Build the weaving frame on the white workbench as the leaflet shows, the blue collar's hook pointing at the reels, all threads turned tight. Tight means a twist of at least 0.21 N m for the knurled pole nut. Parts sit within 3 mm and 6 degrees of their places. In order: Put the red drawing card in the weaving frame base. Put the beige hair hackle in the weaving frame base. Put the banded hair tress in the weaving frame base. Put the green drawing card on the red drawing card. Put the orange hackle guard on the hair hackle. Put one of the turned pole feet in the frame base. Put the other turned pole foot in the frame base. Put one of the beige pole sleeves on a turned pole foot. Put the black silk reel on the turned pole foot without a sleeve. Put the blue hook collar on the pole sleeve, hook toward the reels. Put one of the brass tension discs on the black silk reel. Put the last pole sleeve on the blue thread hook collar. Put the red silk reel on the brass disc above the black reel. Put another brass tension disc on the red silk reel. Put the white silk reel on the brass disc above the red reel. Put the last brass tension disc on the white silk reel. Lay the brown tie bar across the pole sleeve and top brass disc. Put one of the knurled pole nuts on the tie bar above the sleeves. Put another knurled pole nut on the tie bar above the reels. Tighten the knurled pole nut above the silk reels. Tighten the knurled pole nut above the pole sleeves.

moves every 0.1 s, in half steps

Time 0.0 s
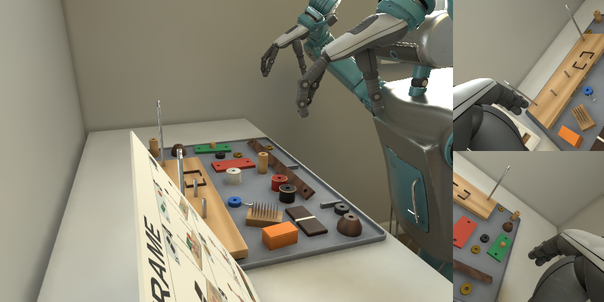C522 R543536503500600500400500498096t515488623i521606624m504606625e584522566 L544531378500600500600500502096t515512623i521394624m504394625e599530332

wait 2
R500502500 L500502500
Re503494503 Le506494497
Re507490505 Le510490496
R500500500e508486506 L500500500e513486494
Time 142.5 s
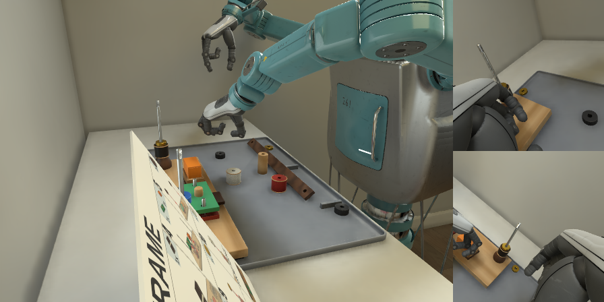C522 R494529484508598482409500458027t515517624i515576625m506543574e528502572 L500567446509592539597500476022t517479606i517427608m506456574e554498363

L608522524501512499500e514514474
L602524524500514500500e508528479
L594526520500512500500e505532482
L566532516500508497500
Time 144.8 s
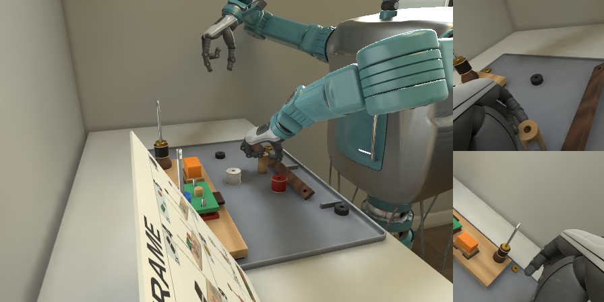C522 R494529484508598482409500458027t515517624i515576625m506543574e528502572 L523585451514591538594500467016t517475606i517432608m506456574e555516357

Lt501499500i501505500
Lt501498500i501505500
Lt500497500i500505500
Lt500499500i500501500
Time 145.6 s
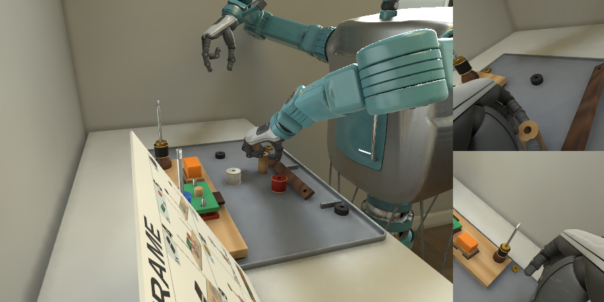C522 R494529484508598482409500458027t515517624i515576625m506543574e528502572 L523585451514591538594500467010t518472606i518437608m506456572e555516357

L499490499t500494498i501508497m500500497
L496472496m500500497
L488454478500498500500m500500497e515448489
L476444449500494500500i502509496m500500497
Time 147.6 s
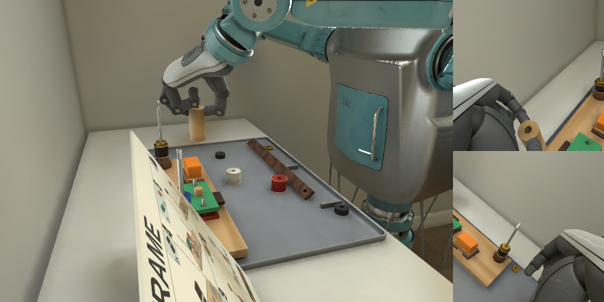C522 R494529484508598482409500458027t515517624i515576625m506543574e528502572 L486534378504591541600499490010t518471607i518437608m506455563e579496341

L467470433499492501500
L480500456
L488518478
hold
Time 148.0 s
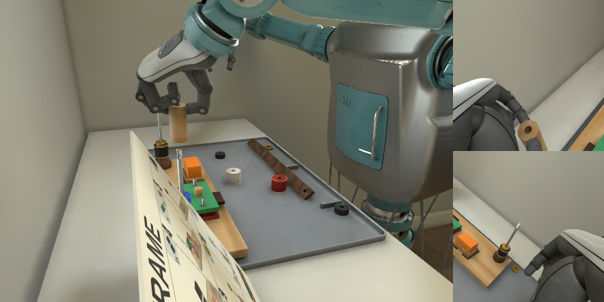C522 R494529484508598482409500458027t515517624i515576625m506543574e528502572 L481532368503591540600500494010t518471607i518437608m506455563e575497343

hold
hold
hold
hold
L500506497
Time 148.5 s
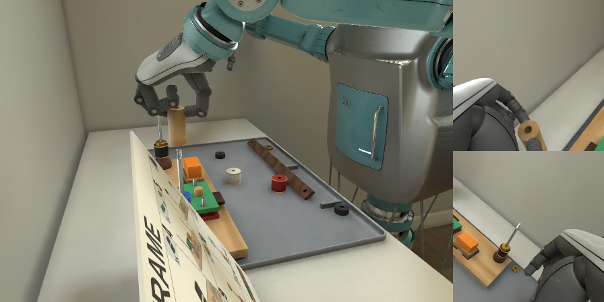C522 R494529484508598482409500458027t515517624i515576625m506543574e528502572 L481532368502592540600500494010t518471607i518437608m506455563e575498343

L500510497500500497500
L500512497
L500510500
L500512500
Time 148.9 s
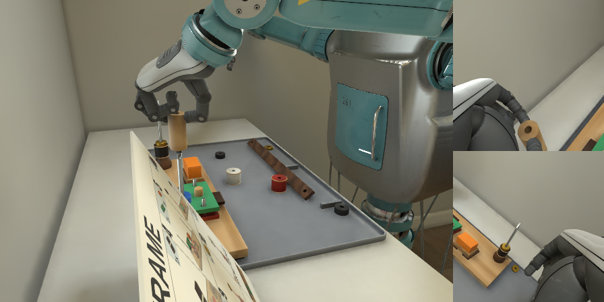C522 R494529484508598482409500458027t515517624i515576625m506543574e528502572 L481535367504592540600499494010t518471607i518437608m506455563e575499342

L500510500
hold
hold
hold
L500512500
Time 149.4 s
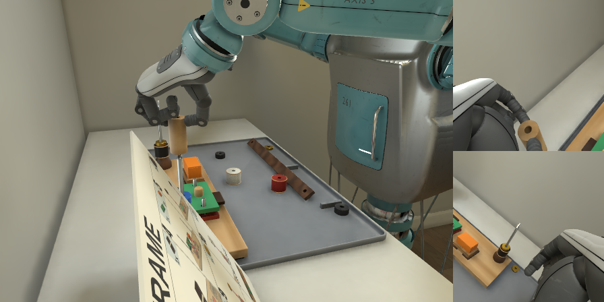C522 R494529484508598482409500458027t515517624i515576625m506543574e528502572 L481536367504592540600499494010t518471607i518437608m506455563e575499342

L500528500
L500548500
L500558500e505520493
L500562500e500520494
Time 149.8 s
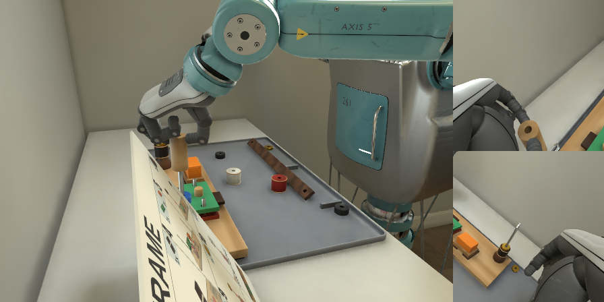C522 R494529484508598482409500458027t515517624i515576625m506543574e528502572 L481545367504591540600499494010t518471607i518437608m506455563e575503341

L500556500e499520496
L500544500e497518497
L500528500
L500514500
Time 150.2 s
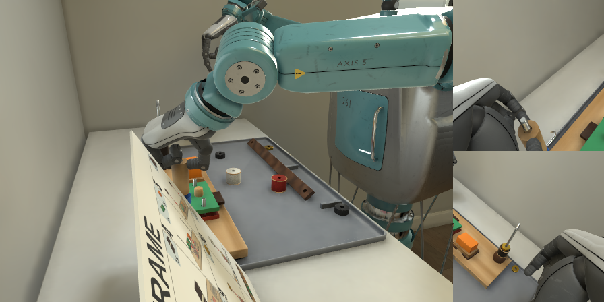C522 R494528484508598482409500458027t515517624i515576625m506543574e528502572 L481554367504591540600499494010t518471607i518437608m506455563e575506340

hold
hold
hold
Rt500499500i500502500
Rt500493501i500509501
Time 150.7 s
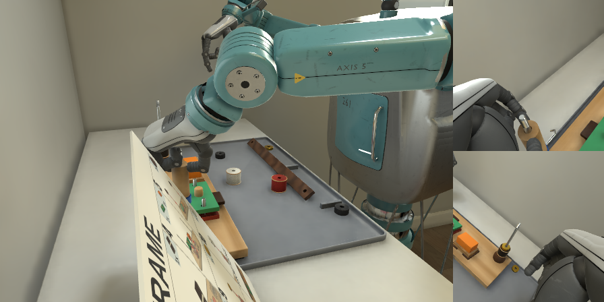C522 R494529484508598482409500458028t515517624i515577625m506543574e528502572 L481554367504592540600499494010t518471607i518437608m506455563e575506340

Rt500483501i500519501
Rt500476500i500524499
Rt500477498i500520498
Ri500512497
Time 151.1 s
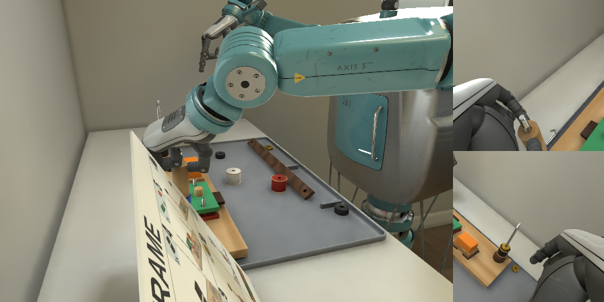C522 R494529484508598482409500458063t515494625i515601625m506543574e528502572 L481554367504592540600499494010t518471607i518437608m506455563e575506340

hold
hold
hold
R509510486497496500500t500505501i500495500 L500498500t500497498i500504498
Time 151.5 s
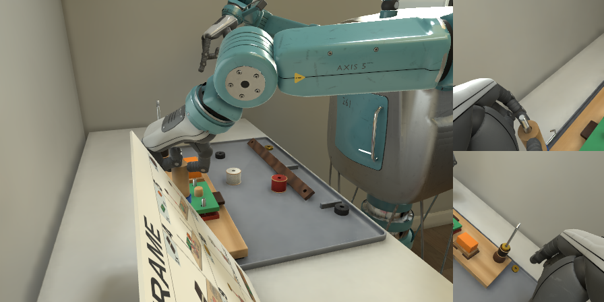C522 R494529483508598482409500458069t515488623i515601625m506543574e528502572 L481554367504592540600499494010t518471607i518437608m506455563e575506340

R519524470496490498500t500510501i500490500 Lt501500500i500501500
R529540452496484498500t500513501i500490500 Lt500501500i500499500
R537552437494480497500t500511499 Lt499502500i500498500
R543562429493478495500t500511493i500493491 Lt499503500i500498499
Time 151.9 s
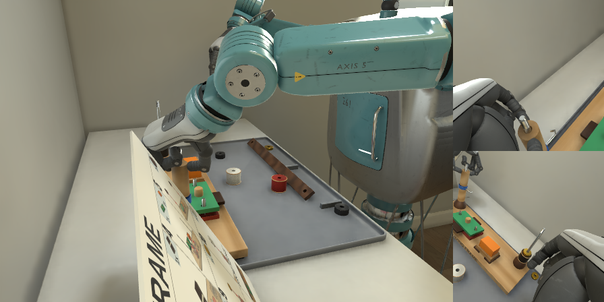C522 R501537473512597480415500447049t515503624i515590625m506543574e525504568 L481554367504592540600499494013t517473607i518435609m506455563e575506340

R545564427493478495500t500512486i500489484e465514459 L500498497t499504501i500497500
R546564426493478495500t501511484i501490483e464516457 L501494480t500504500i500495500m500501504
R545564424492476494500t501506495i500500499e463522453 L508486464t500502500i499496500m500501506
R545564424492476494500t500505498i501497498m500500498 L534468466496496501500t500500499i499498499
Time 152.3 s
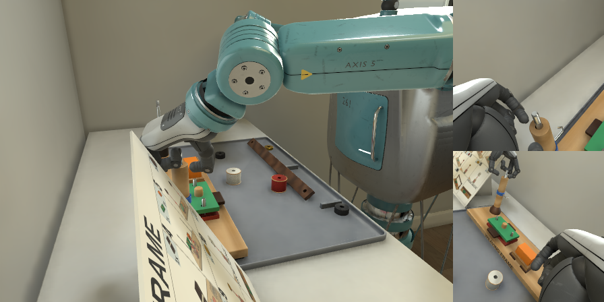C522 R511551457519596478425500434032t516515611i515581613m506543574e517508559 L482552362503592540600499494018t517477607i517430608m506456567e576506340

R545564424493476495500t499500499i500500499m500500501 L566454484490492501500m500500506
R546562426495476494500t500502497i501495495m500500499 L593448502487488501500m500500506
R546562426495476494500t500504497i500495497m500500497 L605458515486486499500e605464470
R545564424495478494500t500506498i500494498 L611474521486486499500m500500503
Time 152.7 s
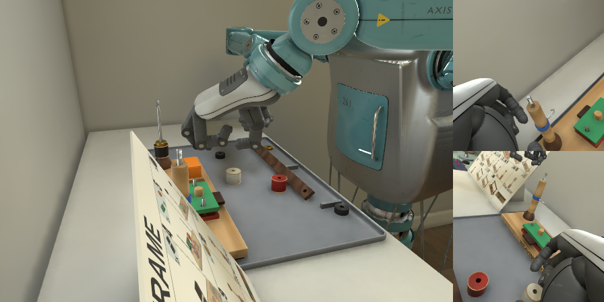C522 R521564441527594478438500422026t516518609i516574609m506544572e510516545 L501543363499595531600500503017t517476606i517430607m506456573e594500333

R545564424495478494500t500506499i500495498m500500497 L613490524486488499500
R543562429493478493500t500497499i499504499m500500504e484544428 L612508523486488499500
R539560435495480494500m500500504 L602518521487488498500
R525552456496486496500i499506500 L580518517490492498500
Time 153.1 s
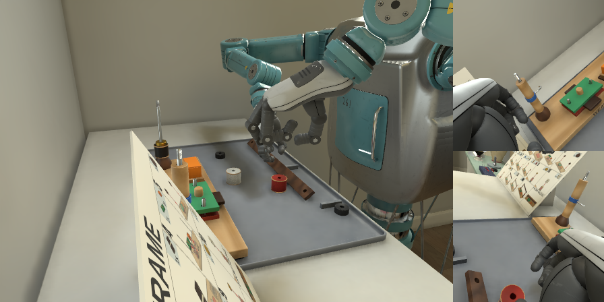C522 R530577427535592480450500413028t516518607i516576608m506543574e506525530 L523544367496598522599501512017t517476606i517430607m506456574e614504330

R512542478 L553514511493494498500
R503524494i500501500 L527508506
L510504502
hold
R500500500
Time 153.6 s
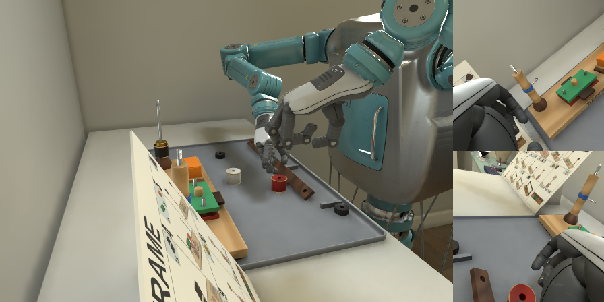C522 R531581426535591480451500413030t516516607i516578608m506544574e506529527 L528546368496598519599501514017t517476606i517430607m506456574e619508329

hold
R500510500
R500528500
R500540500
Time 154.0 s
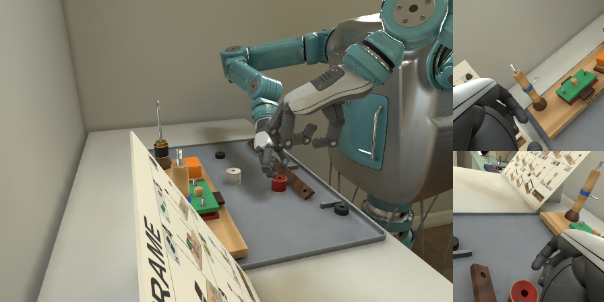C522 R531585426536591480451500413030t516516607i516578608m506544574e507531527 L528546368497598520599500514017t517476606i517430607m506456574e619508329

R499542499
R500532500
hold
hold
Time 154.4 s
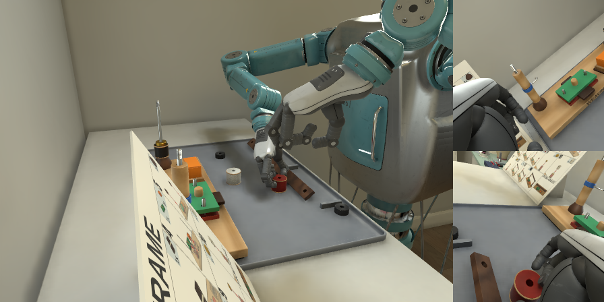C522 R531590426535591480451500413030t516516607i516578608m506544574e507535527 L528546368497598520599500514017t517476606i517430607m506456574e619508329

hold
Rt501506499i501495500
hold
Ri501495500
Ri500495500
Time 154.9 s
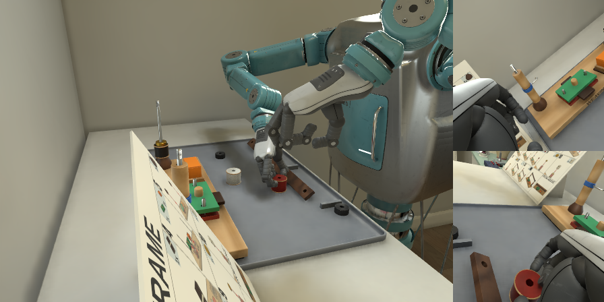C522 R531590426535591480451500413022t517521607i517573608m506544574e507535527 L528546368497598520599500514017t517476606i517430607m506456574e619508329

Ri500495500
Rt499496500i500495500
Ri500498500
Rt500501499i500498499
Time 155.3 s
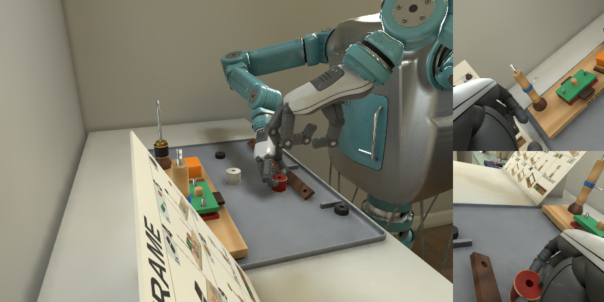C522 R531590426535591480451500413022t516519606i517569608m506544574e507535527 L528546368497598520599500514017t517476606i517430607m506456574e619508329

Rt501506499i501496498m500500497
Rt501508498i501494497
Rm500500497
Rt500504499i501495499m500500497
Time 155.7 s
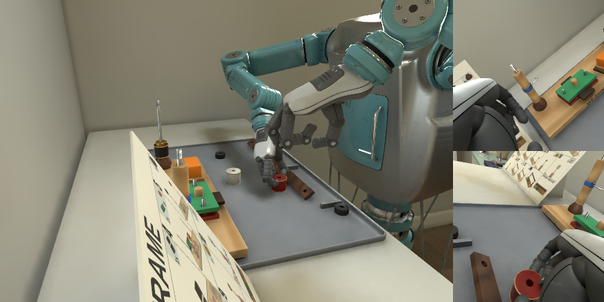C522 R531590426535591480451500413019t517522606i517568607m506544571e507535527 L528546368497598520599500514017t517476606i517430607m506456574e619508329

R497490500t500502500i501496500m500500497
R494472500m500500497e493474501
R478454506500502500500m500500497e492458510
R452442516500508500500i500496498m500500497
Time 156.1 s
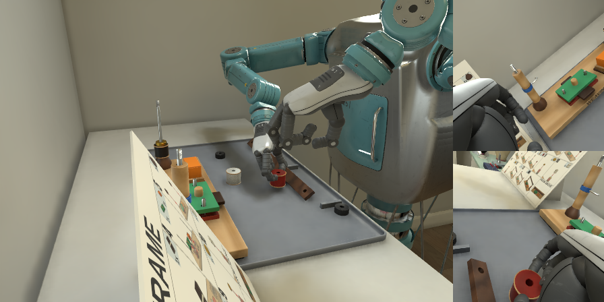C522 R529585426535591480450500413018t517523607i518568608m506544567e506531528 L528546368497598520599500514017t517476606i517430607m506456574e619508329

R429436523500512500500
R418438525500514500500 L499500501499500499500
R414440527500514500500
R412438528500514500500
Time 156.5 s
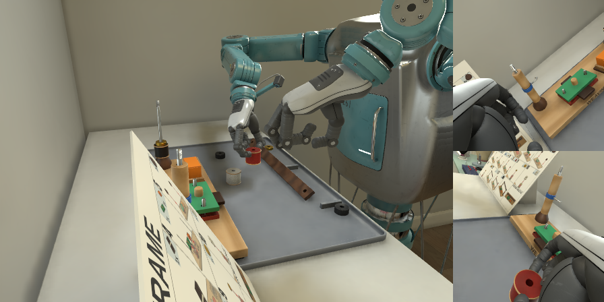C522 R513572431533591476443500418018t517523607i517568608m507544565e507521535 L528546368497598519599500514017t517476606i517430607m506456574e618507329

R412438528500514500500
R414438527500516500500e506464522
R414440527500516500500e505466514
R412440525501514501500
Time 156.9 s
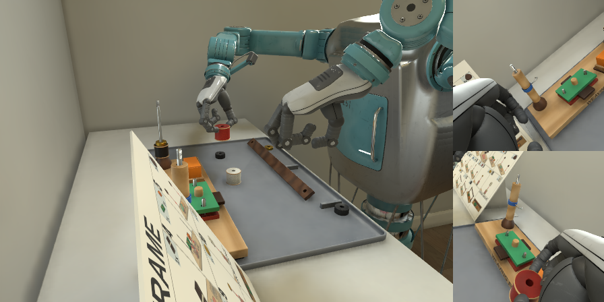C522 R495559437531591473434500425018t517523607i517568608m507544565e508514540 L528546368497598519599500514017t517476606i517430607m506456574e618507329

R412440525501514501500
R414438527500514500500
R414438527500516500500
R414440527499516501500
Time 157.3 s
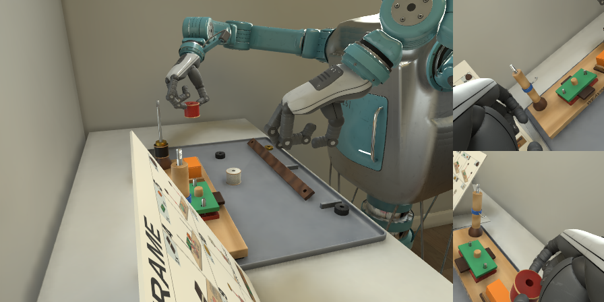C522 R476546442528591470427500432018t517523607i517568608m507544565e508510540 L528546368497598519599500514017t517476606i517430607m506456574e618507329

R415440525499514501500
R418444525500514500500e498474477
R434464522501512501500
R458496513501508501500
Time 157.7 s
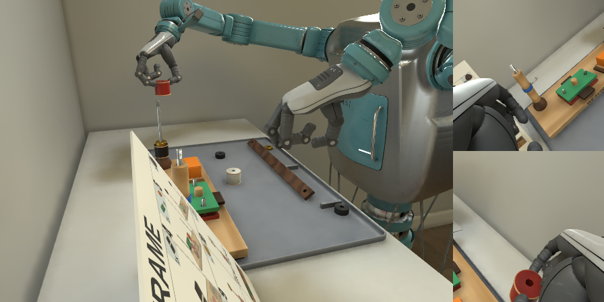C522 R460535447525591467421500439018t517523607i517568608m507544565e508506536 L528546368497598519599500514017t517476606i517430607m506456574e618507329

R478518506t499502498i501495498m500501499
Rt499501499i501496499
hold
hold
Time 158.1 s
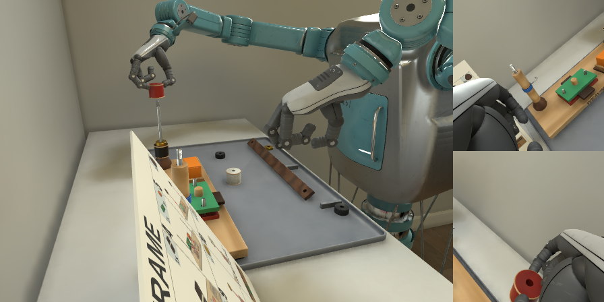C522 R457538447524591467420500440019t517523607i517568608m506545565e508507535 L528546368497598519599500514017t517476606i517430607m506456574e618507329

Rm500500501
hold
R500504500499500501500
R501510499
R501512499499500501500
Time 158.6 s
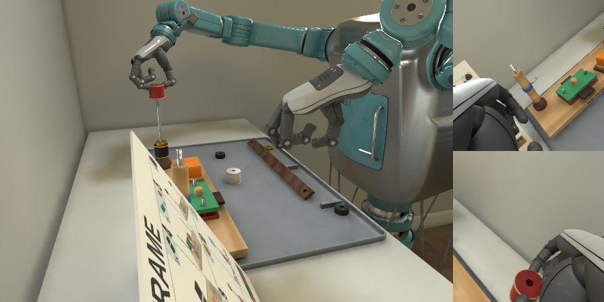C522 R457538447523591467420499440019t516523607i517568608m506545565e508508536 L528546368497598519599500514017t517476606i517430607m506456574e618507329

R500512500
R500512500
R500510500
hold
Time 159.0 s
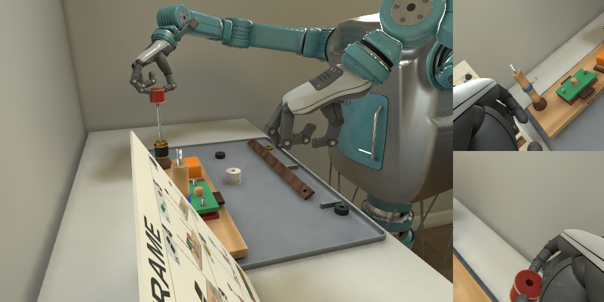C522 R457541447523591466420498440019t516523607i517568608m506545565e508509536 L528546368497598519599500514017t517476606i517430607m506456574e618507329

hold
hold
R500512500
R500526500
R499544501
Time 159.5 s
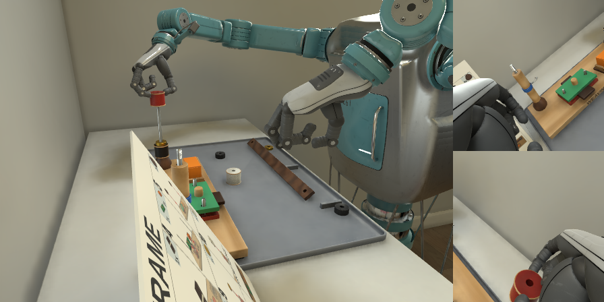C522 R457543447523591466420498440019t516523607i517568608m506545565e507510537 L528546368497598519599500514017t517476606i517430607m506456574e618507329

R499556501
R500568500
R500570500e500526506
R500564500
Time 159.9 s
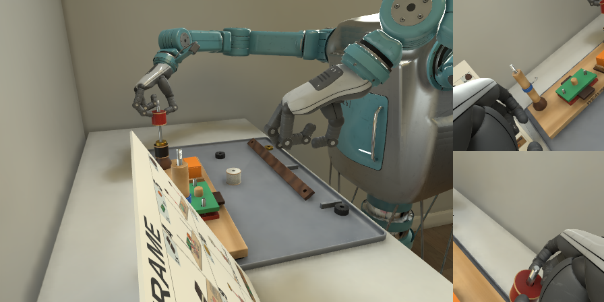C522 R457554447523591466420498441019t516523607i518568608m506545565e507516538 L528546368497598519599500514017t517476606i517430607m506456574e618507329

R500556500
R500540500
R500526500
R500512500
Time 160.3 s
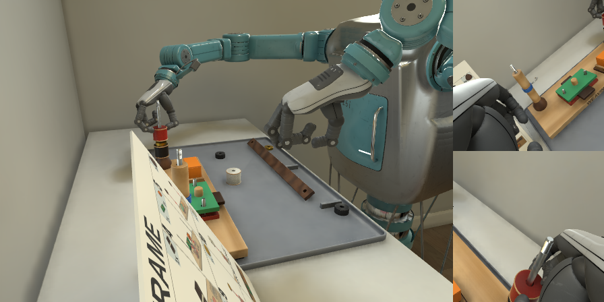C522 R457565447523591466420498441019t516523607i518568608m506545565e507520538 L528546368497598519599500514017t517476606i517430607m506456574e618507329

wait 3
Ri500498499
Rt499500500i500499500
Rt500499500i500501500
Rt500498500i500502500
Rt500497500i500502500
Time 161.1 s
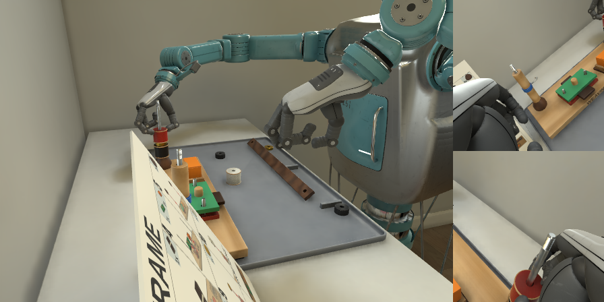C522 R457566447523591466420498441021t516522607i517570608m506545565e507521538 L528546368497598519599500514017t517476606i517430607m506456574e618507329

Rt500497500i500503500
Rt500496500i499505500m500499503
Rt500499500m500499505
Rm500499507
